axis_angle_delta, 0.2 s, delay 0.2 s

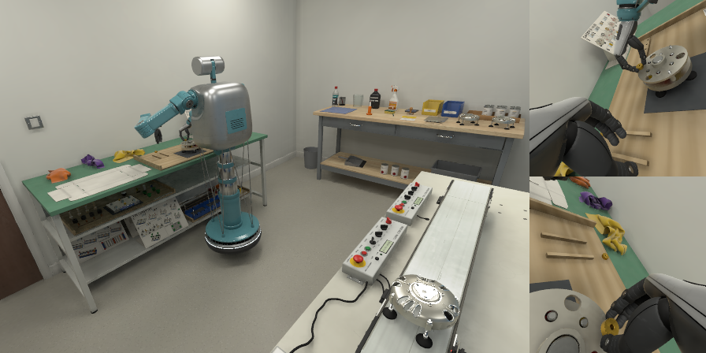R 497 6 105, -1 0 -100, 85 52 -1, 17, tips 14 28 124, 24 60 126, 6 60 125. L 432 275 166, 0 0 -100, -71 70 0, 34, tips 15 -22 124, 24 -71 125, 7 -71 125. Base. Camera -1534 1245 739, 62 -67 -41, -75 -66 -4

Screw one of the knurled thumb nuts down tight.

right position: -0.1 0.1 0.0; rotation: 0.00 -0.01 -1.00 52.0; gripper: 0.2; thumb: 0.2 1.0 -0.3; index: -0.1 -0.8 -0.3; middle: 0.0 -0.5 -0.2
left position: 0.0 0.0 0.0; gripper: 3.4; thumb: 0.0 0.0 0.0; index: 0.0 0.0 0.0; middle: 0.0 0.0 0.0
